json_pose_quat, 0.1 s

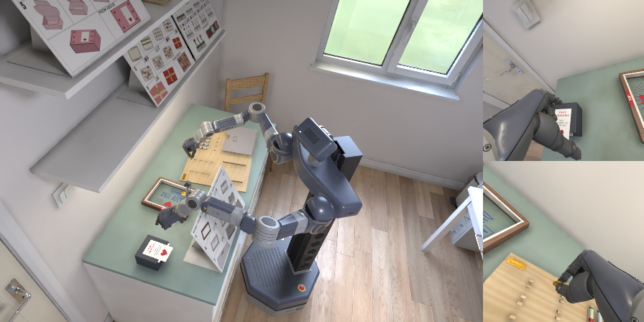R 525 -476 86, -8 5 -100, 88 -47 -10, 0, tips 15 38 124, 17 50 125, 6 45 62, -10 43 55, -22 41 51. L 691 42 201, 1 -14 -99, -100 8 -2, 64, tips 15 7 125, 15 -101 125, 6 -44 74, -9 -40 66, -21 -40 60. Base. Camera 694 877 1422, -24 -67 -70, -96 25 9
{"right": {"position": [0.525, -0.476, 0.086], "rotation": [0.042, -0.858, -0.512, 0.023], "gripper": 0.000, "thumb": [0.015, 0.038, 0.124], "index": [0.017, 0.050, 0.125], "middle": [0.006, 0.045, 0.062], "ring": [-0.010, 0.043, 0.055], "little": [-0.022, 0.041, 0.051]}, "left": {"position": [0.691, 0.042, 0.201], "rotation": [0.045, 0.678, -0.732, 0.053], "gripper": 0.064, "thumb": [0.015, 0.007, 0.125], "index": [0.015, -0.101, 0.125], "middle": [0.006, -0.044, 0.074], "ring": [-0.009, -0.040, 0.066], "little": [-0.021, -0.040, 0.060]}, "base": [0.000, 0.000, 0.000]}

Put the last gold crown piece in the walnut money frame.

{"right": {"position": [0.548, -0.427, 0.085], "rotation": [0.063, -0.861, -0.504, 0.034], "thumb": [0.018, 0.052, 0.120], "index": [0.018, 0.045, 0.123], "ring": [-0.010, 0.043, 0.056], "little": [-0.021, 0.041, 0.051]}, "left": {"position": [0.691, 0.042, 0.202], "thumb": [0.016, 0.007, 0.124], "middle": [0.006, -0.044, 0.075]}}
